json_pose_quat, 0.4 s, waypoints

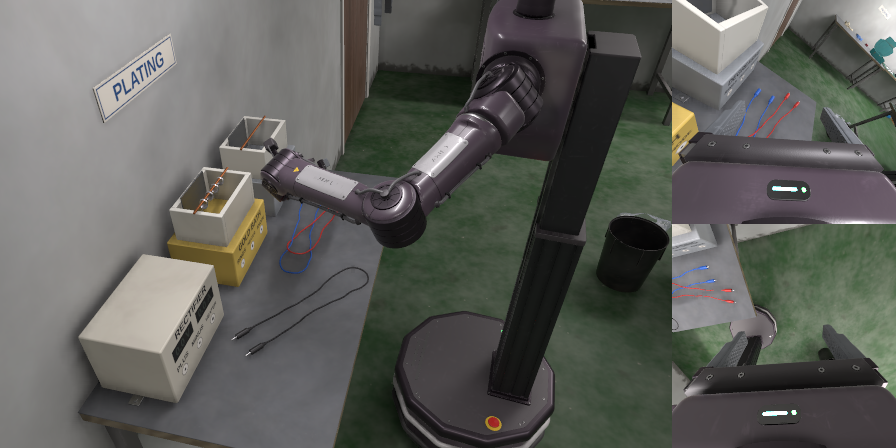R 462 -390 447, 0 0 -100, 0 -100 0, 110. L 524 117 199, 11 -89 -44, -84 -32 43, 110. Base. Camera 80 1158 925, 26 -74 -62, -95 -32 -1
{"right": {"position": [0.462, -0.390, 0.447], "rotation": [0.000, 1.000, 0.000, -0.001], "gripper": 0.110}, "left": {"position": [0.524, 0.117, 0.199], "rotation": [0.437, 0.756, -0.388, 0.295], "gripper": 0.110}, "base": [0.000, 0.000, 0.000]}

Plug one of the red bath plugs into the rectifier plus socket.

{"right": {"position": [0.462, -0.392, 0.446], "rotation": [0.000, 1.000, 0.000, 0.000]}, "left": {"position": [0.512, -0.020, 0.134], "rotation": [0.394, 0.735, -0.500, 0.232]}}
